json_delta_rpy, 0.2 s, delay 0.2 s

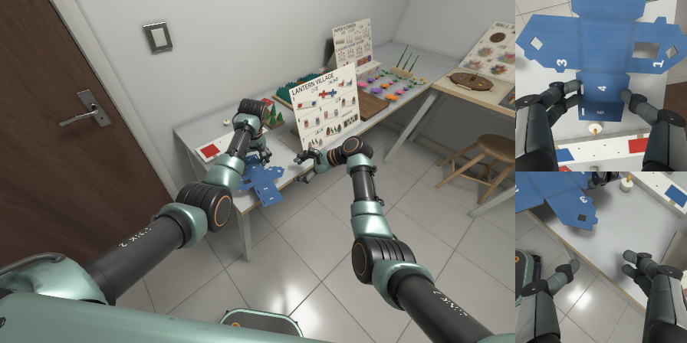R 653 -83 50, 21 65 -73, 97 -6 23, 62, tips 0 -40 146, 12 39 147, -12 39 147. L 640 91 71, -1 0 -100, -52 85 1, 56, tips 0 36 142, 12 -37 143, -12 -37 143. Base. Camera 132 9 645, 64 8 -77, 13 -99 0

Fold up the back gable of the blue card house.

{"right": {"position": {"x": 0.6, "y": 2.0, "z": -0.6}, "rotation": {"roll": 0.5, "pitch": 0.6, "yaw": -0.2}, "grip": 0.38, "thumb": {"thumb_x": 0.0, "thumb_y": 3.8, "thumb_z": -1.0}, "index": {"index_x": 0.0, "index_y": -2.7, "index_z": -1.0}, "middle": {"middle_x": 0.0, "middle_y": -2.7, "middle_z": -1.0}}, "left": {"position": {"x": 0.4, "y": 0.5, "z": -0.2}, "grip": 0.33}}
